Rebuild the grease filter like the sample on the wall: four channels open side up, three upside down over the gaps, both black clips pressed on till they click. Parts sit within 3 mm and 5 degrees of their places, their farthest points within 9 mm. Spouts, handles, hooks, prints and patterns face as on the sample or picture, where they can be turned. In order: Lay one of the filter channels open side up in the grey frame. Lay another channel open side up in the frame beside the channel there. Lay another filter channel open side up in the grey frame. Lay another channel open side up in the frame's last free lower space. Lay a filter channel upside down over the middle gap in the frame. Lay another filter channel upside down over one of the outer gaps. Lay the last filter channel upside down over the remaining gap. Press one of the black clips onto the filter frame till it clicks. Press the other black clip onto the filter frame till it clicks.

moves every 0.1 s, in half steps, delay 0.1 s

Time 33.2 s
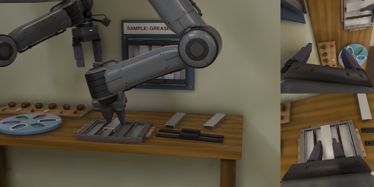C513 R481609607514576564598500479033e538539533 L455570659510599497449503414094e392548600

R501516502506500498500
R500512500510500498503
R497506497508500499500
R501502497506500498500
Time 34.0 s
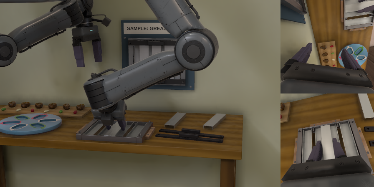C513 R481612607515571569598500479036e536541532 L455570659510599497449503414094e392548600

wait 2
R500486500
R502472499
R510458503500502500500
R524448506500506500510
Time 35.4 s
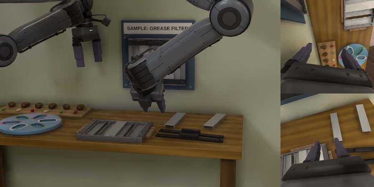C513 R517601617523570567595499468046e560514534 L455570660510599497449503414094e392548600

R601502527500508500500
R601502527501506502500
R603502527501506502500
R600504526500508500500
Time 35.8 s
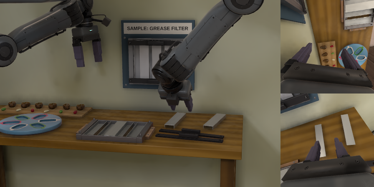C513 R540601623527570566593500462046e566502534 L455570659510599497449503414094e392548600

R593512524500508500500
R581522522500506500500
R560526515
R533526509
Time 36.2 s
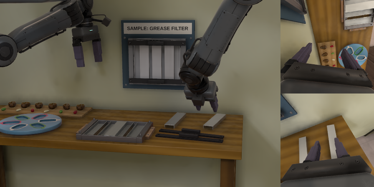C513 R560605628530570565591500458046e566501536 L455570659510599497449503414094e392548600

R511518502
hold
hold
hold
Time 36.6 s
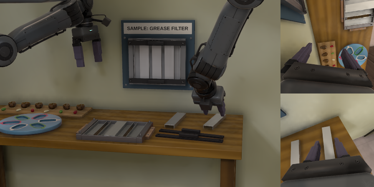C513 R562608629530570565591500458046e566503536 L455570659510599497449503414094e392548600

R504510505
R507522512500502500500
R505524513
R501520508500500500485
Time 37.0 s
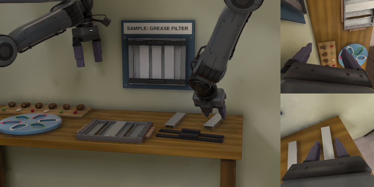C513 R563611631531570564590500457046e564506538 L455570660510599497449503414094e392548600

R501514502
R500508500
hold
hold
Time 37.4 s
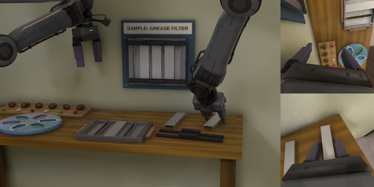C513 R563613631530570564590500457034e564508538 L455570659510599497449503414094e392548600

hold
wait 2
R500482500
R497462499
R483444494498496501500
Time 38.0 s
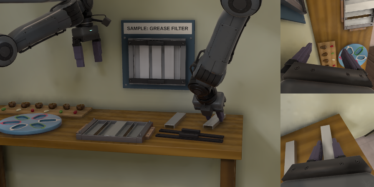C513 R563611631531570564590500457033e565505537 L455570659510599497449503414094e392548600

R458438486496492501500
R430458475498490501500
R410484466498490501500
R399500462498492501500
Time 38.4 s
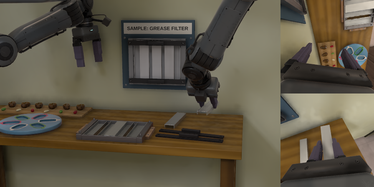C513 R552600627526571565593500463033e567498534 L455570660510599497449503414094e392548600

R398502464498492501500
R400502464498492501500
R399502462498492501500
R399504462498492501500e478548500
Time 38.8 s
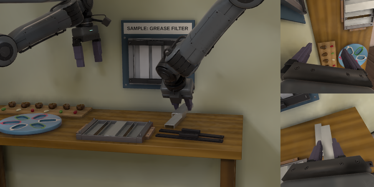C513 R530600619522573565595499468033e564506533 L455570660510599497449503414094e392548600

R400504464498492501500
R401502466498492501500
R400504464496492501500
R405508464498492501500
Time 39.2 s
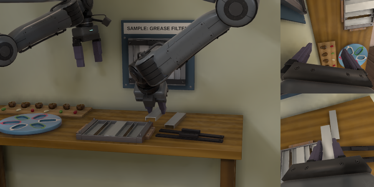C513 R508601610517574565597500474033e556519532 L455570660510599497449503414094e392548600

R417512468498494501500
R445522479498496501500
R472528489500498500500
R491518499
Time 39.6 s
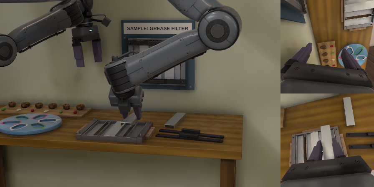C513 R492605605514575564598500478033e548530531 L455570659510599497449503414094e392548600

hold
R500500500
hold
R500502500
R501508502
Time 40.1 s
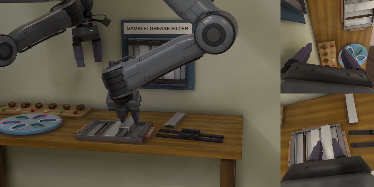C513 R492607604514575565598500478033e547530531 L455570659510599497449503414094e392548600

R501514504500498500500
R501518504
R501520504502500499500
R499516503506500500500
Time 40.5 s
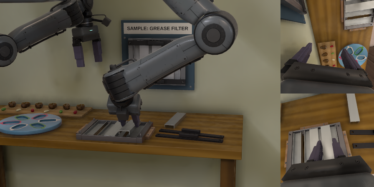C513 R492610605514575565598500479033e546531531 L455570659510599497449503414094e392548600

R500512500510500498503
R501506497510500498500
R499502498
R499502498502500499500
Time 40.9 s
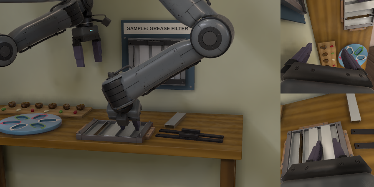C513 R492612605515570569598500479036e545533530 L455570659510599497449503414094e392548600

hold
hold
hold
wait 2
R500486500
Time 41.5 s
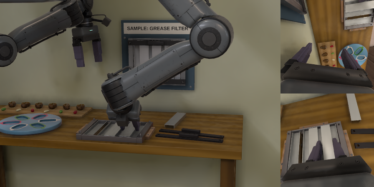C513 R492612605515570570598500479036e544533530 L455570659510599497449503414094e392548600

R503472501
R508460505500502500500
R516452513500504500500
R541460533498508501500
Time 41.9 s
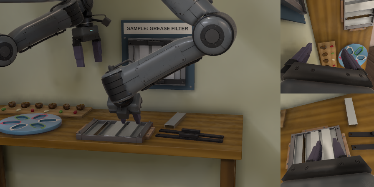C513 R493604606516570569597500477036e547530530 L455570659510599497449503414094e392548600

R567474551498508501510
R581488561499508498500
R582500563499508498500
R580506561498506501500
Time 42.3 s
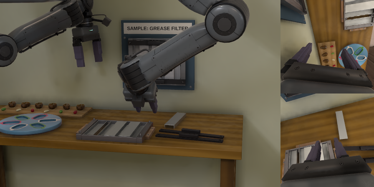C513 R510601619521571568596499471046e556521534 L455570659510599497449503414094e392548600

R580506561499506503500
R576514557498506501500
R564524550498506501500
R545528534
